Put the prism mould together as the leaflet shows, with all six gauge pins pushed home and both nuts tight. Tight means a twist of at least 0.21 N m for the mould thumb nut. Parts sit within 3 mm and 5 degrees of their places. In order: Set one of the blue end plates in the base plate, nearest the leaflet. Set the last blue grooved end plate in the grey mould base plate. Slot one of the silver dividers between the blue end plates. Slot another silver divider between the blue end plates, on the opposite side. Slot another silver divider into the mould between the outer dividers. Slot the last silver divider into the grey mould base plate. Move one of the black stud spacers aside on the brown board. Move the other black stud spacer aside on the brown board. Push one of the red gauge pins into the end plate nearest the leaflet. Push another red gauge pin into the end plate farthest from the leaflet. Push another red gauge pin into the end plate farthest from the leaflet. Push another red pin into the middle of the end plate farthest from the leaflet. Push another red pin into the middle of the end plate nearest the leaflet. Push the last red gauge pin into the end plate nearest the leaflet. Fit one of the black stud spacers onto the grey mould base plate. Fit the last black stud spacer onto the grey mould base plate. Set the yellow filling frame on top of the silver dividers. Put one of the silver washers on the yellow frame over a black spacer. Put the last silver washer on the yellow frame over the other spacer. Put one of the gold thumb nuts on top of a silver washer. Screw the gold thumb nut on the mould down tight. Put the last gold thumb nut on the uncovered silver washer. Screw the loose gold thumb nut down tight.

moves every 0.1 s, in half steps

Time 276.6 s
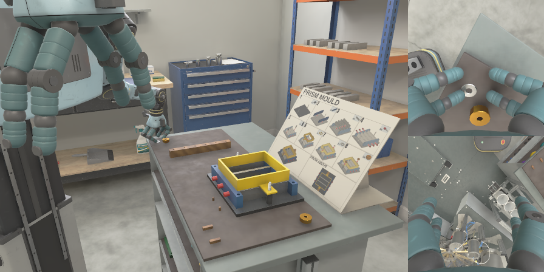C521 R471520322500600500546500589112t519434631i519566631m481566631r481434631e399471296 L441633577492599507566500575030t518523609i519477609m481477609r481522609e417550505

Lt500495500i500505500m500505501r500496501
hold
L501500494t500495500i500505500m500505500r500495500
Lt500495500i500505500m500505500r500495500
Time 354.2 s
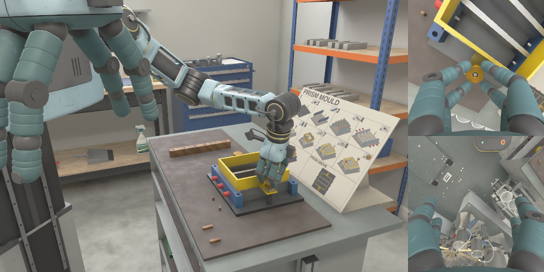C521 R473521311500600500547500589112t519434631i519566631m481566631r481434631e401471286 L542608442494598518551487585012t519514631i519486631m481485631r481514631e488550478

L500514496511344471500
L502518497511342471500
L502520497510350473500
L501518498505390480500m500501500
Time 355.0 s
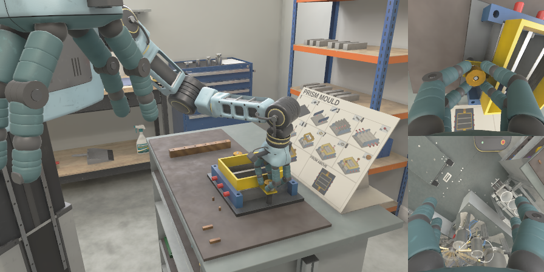C521 R473521311500600500547500589112t519434631i519566631m481566631r481434631e401471286 L542611442494598518452481585012t519514631i519486631m481486631r481514631e485555474

hold
L502504497498526503500t500498499i500502499m500504499r500497499
L502504497494572513500t500493498i500509497m500511496r500490496
L504504498492618521500t500489495i500517493m500518492r500482492
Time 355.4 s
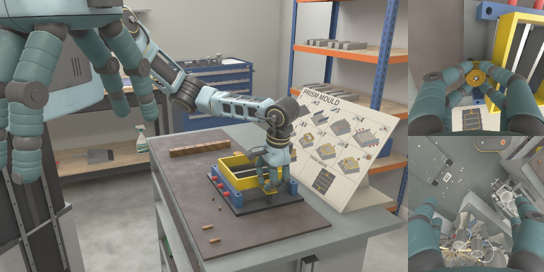C521 R473521311500600500547500589112t519434631i519566631m481566631r481434631e401471286 L542612442494598518470481594005t519510630i519489630m481490630r481511630e486555475

L502504497490644527500t500487494i500521490m500522489r500478489
L501502498491654530500t500488495
L501500498491658530500t499490496m500516492r500484492
L501500498491660530500i500516492
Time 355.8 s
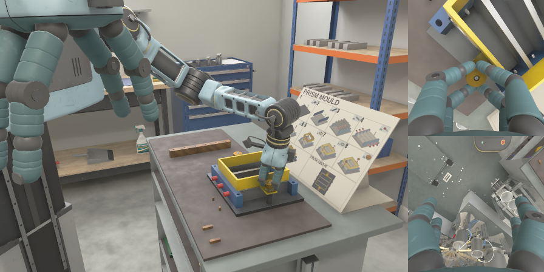C521 R473521311500600500547500589112t519434631i519566631m481566631r481434631e401471286 L542612442494598518553487584000t520507629i519491629m481494629r481507628e489550478

L501500498491660530500t499492497i500515493m500514494r500486494
L501502498493658531500t499493497i500513494m500512495r500488495
L501502498493658531500t499494498i500512495m500510496r500489496
L501502498493658531500t499496498i500510495m500508496r500492497
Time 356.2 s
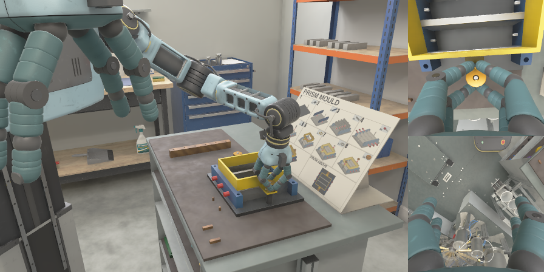C521 R473521311500600500547500589112t519434631i519566631m481566631r481434631e401471286 L542612442495598518599503514000t520507630i519490631m481493629r481507629e492545481

L501502498492660532500t499497499i500508497m500506498r500494499
L501502498493660531500t499499500i500506498m500503499r500496500
L501502498493660531500t499500500i500504498m500502499r500498500
L501502498491658530500t499501500i500503498m500501499r500499500
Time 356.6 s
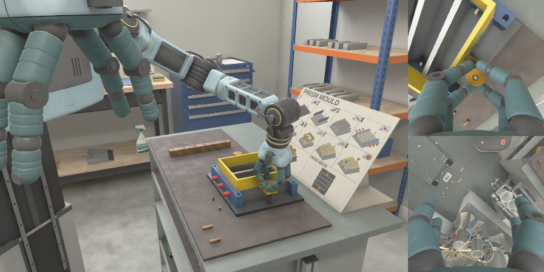C521 R473521311500600500547500589112t519434631i519566631m481566631r481434631e401471286 L542612442494598518579516441001t520507630i519490631m481492630r481508630e494541482

L501502498491658530500i500503499m500501500r500500501
L501504498491660530500t499502501i500502499m500500501
L502504497491660530500
L502504497491660530500r500500499
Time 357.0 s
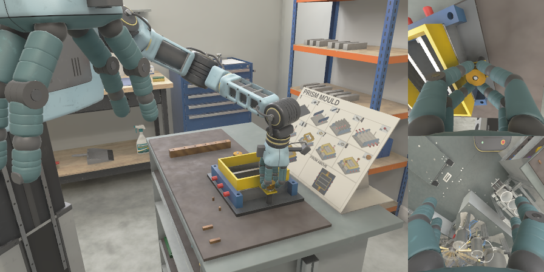C521 R473521312500600500547500589112t519434631i519566631m481566631r481434631e401471286 L542612442494598518492518402002t520508630i519490631m481491631r481509631e495538482

L502504497491658530500t499502501i500501500m500499500r500500499
L502504497490658531500
L502504497492660532500
L502504497492660532500
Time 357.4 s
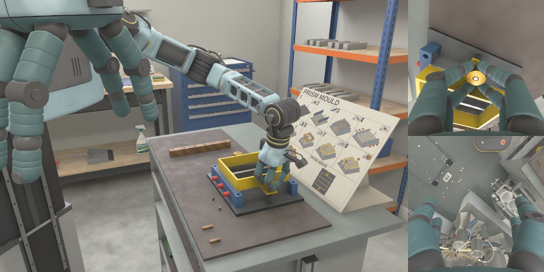C521 R473521312500600500547500589112t519434631i519566631m481566631r481434631e401471286 L542612442494598518418506444003t519509630i519490631m481490631r481510631e497536482

L502504497491660530500e496488514
L502504497491658530500r500499500
L501504498491658530500r500499500
L501504498493634526500
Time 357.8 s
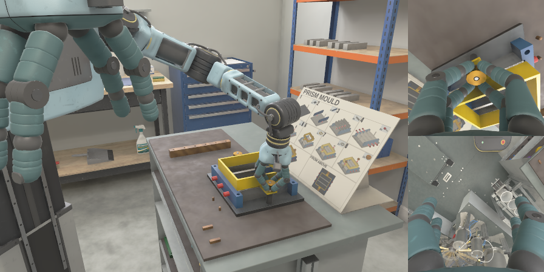C521 R473521312500600500547500589112t519434631i519566631m481566631r481434631e401471286 L542612442495598518402491516004t519510631i519490631m481491631r481511631e497535482

L501504498496588518500
hold
hold
hold
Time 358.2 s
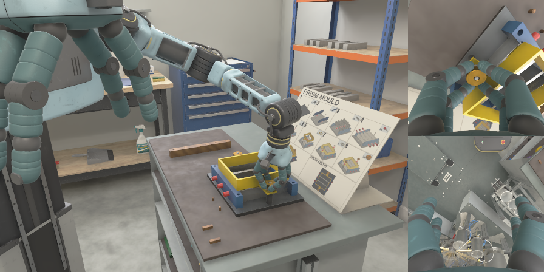C521 R473521311500600500547500588112t519434631i519566631m481566631r481434631e401471286 L542612442494598518416485552004t519510631i519489631m481491631r481511631e498534482

hold
L502498497501488498500i500501500
L502494497503470495500t499501500i500499500m500499500r500499500
L501488498506432487500t499503500i500498500m500497500r500501500
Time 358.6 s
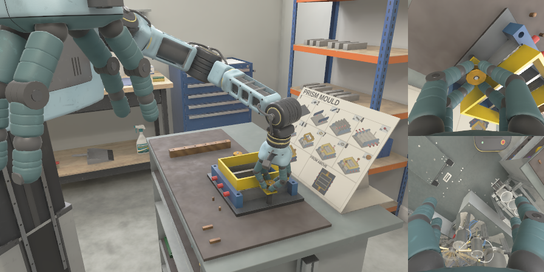C521 R473521311500600500547500589112t519434631i519566631m481566631r481434631e401471286 L542611442494598518413486548005t519511631i519489631m481490631r481511631e498534482

L502484497508392479500t500503500i500497500m500496500r500503500
L502484497509364475500t500503500i500497500
L501492498510350473500
L501500498509346470500
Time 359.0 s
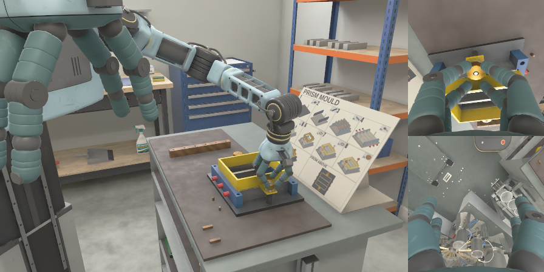C521 R473521311500600500547500589112t519434631i519566631m481566631r481434631e401471286 L542609442494598518403498475012t519514631i519486631m481486631r481514631e497534483

L502502497509344470500
L502502497511344471500
L500502496511344471500
L500502496511344471500
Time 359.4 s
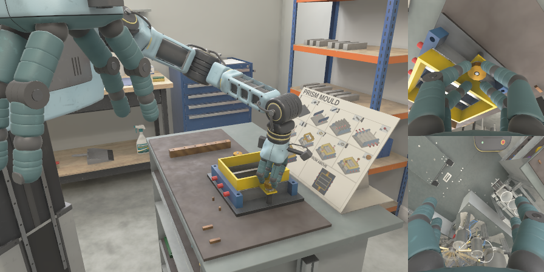C521 R473521312500600500547500589112t519434631i519566631m481566631r481434631e401471286 L542609442494598518456514411013t519515631i519486631m481486631r481514631e496536483

L502504497511344471500t500499500
L502504497511344471500
L502504497511344471500
L500504496511344471500e483514513
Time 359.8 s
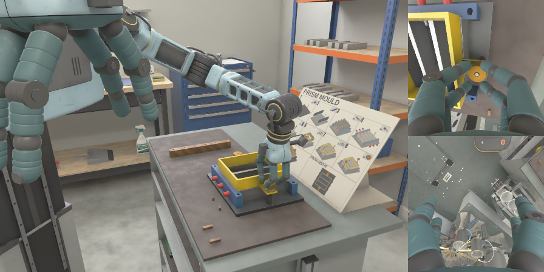C521 R473521312500600500547500589112t519434631i519566631m481566631r481434631e401471286 L542609442493598518531519407012t519514631i519486631m481486631r481514631e495538482

L502502497512344470500
L501502498511344471500
L502502497511344471500
L500504496511344471500
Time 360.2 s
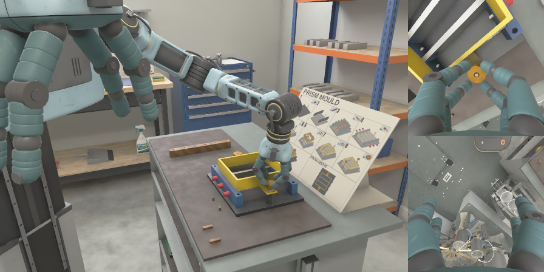C521 R473521311500600500547500589112t519434631i519566631m481566631r481434631e401471286 L542609442494598518596511474012t519514631i519486631m481486631r481514631e494541482

L502504497511344471500
L501504498511344471500
L502502497511344471500e478522505
L501502498511344471500
